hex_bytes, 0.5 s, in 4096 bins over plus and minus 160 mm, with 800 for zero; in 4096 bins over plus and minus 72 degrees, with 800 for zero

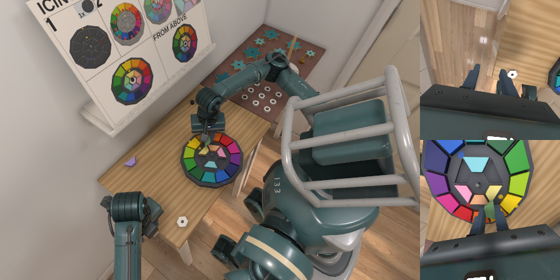R 6 759 496, 0 100 0, -99 0 -10, 21. L -159 722 165, 0 100 1, 62 0 79, 43. Base. Camera 819, 2 84 54, 100 -2 0

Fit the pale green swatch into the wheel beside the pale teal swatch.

AE28D68888057FA652D728008008008008008009B1800800800
